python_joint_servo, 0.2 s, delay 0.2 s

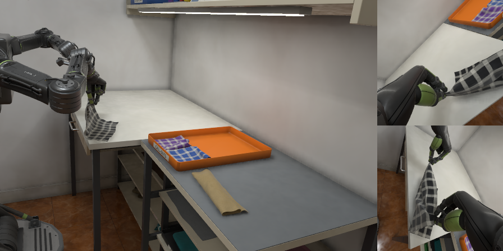R joints 72 46 -65 127 71 -74 24, 399 -77 967, 1 -1 -100, 60 80 0, 0, tips 14 40 125, 23 57 125, 4 52 127, -10 43 56, -22 42 51. L joints 102 54 -101 132 58 -74 77, 429 160 959, 0 0 -100, -99 11 0, 0, tips 15 -42 125, 25 -51 126, 6 -47 123, -10 -43 56, -22 -42 51. Torso joints 384. Base. Camera 190 -1460 1318, 42 86 -30, 91 -41 7
right.servo_j([1.254, 0.809, -1.126, 2.219, 1.242, -1.286, 0.418])
right.gripper.move(0.000)
right.move_thumb(0.014, 0.040, 0.125)
right.move_index(0.023, 0.057, 0.125)
right.move_middle(0.004, 0.052, 0.127)
right.move_ring(-0.010, 0.043, 0.056)
right.move_little(-0.022, 0.042, 0.051)
left.servo_j([1.782, 0.946, -1.758, 2.297, 1.021, -1.292, 1.342])
left.gripper.move(0.000)
left.move_thumb(0.015, -0.042, 0.125)
left.move_index(0.025, -0.051, 0.126)
left.move_middle(0.006, -0.047, 0.123)
left.move_ring(-0.010, -0.043, 0.056)
left.move_little(-0.022, -0.042, 0.051)
torso.move(0.384)
base.move(0.000, 0.000, 0.000)

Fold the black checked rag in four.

right.servo_j([1.413, 0.777, -1.051, 2.293, 1.389, -1.423, 0.573])
right.move_thumb(0.017, 0.063, 0.115)
right.move_index(0.022, 0.046, 0.122)
right.move_middle(0.005, 0.040, 0.120)
right.move_ring(-0.011, 0.044, 0.055)
left.servo_j([1.930, 0.995, -1.644, 2.436, 1.238, -1.460, 1.412])
left.move_thumb(0.017, -0.064, 0.115)
left.move_index(0.021, -0.039, 0.121)
left.move_middle(0.005, -0.041, 0.120)
left.move_little(-0.022, -0.041, 0.051)
torso.move(0.388)
